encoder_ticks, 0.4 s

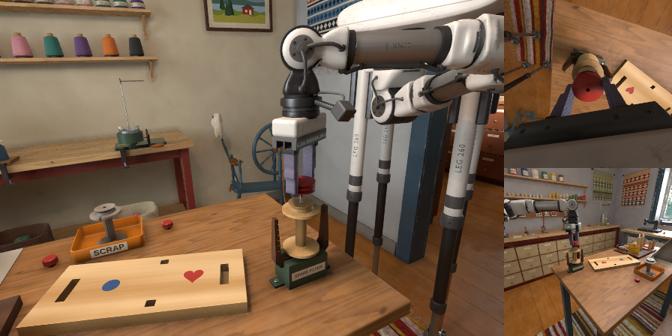R joints -56 107 83 107 72 92 -149, 709 4 206, 0 0 -100, 99 12 0, 51. Torso joints 641. Base. Camera 1096 281 385, -66 -69 -30, -71 70 -5
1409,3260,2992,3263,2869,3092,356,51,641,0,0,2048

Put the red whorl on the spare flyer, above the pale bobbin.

1409,3256,2998,3266,2875,3087,354,43,641,0,0,2048
